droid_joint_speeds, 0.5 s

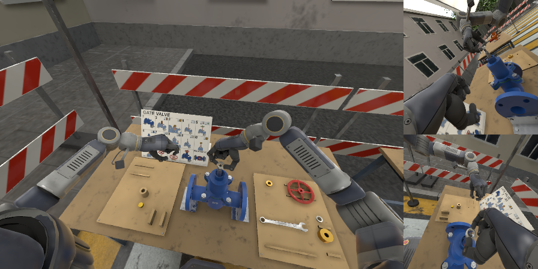R joints 30 62 -66 91 88 -81 -11, 427 2 1052, -32 12 -94, 35 94 0, 11, tips 18 28 107, 18 64 108, 7 44 64, -10 42 57, -22 41 52. L joints 75 60 -88 87 120 -60 -74, 479 202 997, 17 -42 -89, -33 83 -45, 13, tips 18 -27 107, 17 -67 107, 6 -43 74, -10 -40 66, -22 -39 59. Torso joints 650. Base. Camera 114 15 1514, 70 12 -70, 17 -99 0

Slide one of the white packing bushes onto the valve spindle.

[0.01, -0.07, -0.04, -0.02, -0.05, 0.04, -0.06, 1.00, 0.000, 0.000, 0.000, 0.000, 0.000, 0.000, 0.000, 0.000, 0.000, 0.000, 0.000, 0.000, 0.000, 0.000, 0.000, 0.00, 0.00, 0.00, 0.00, 0.00, 0.00, 0.00, 0.86, 0.000, 0.000, 0.000, 0.000, 0.000, 0.000, 0.000, 0.000, 0.000, 0.000, 0.000, 0.000, 0.000, 0.000, 0.000, 0.000, 0.000, 0.000, 0.000]
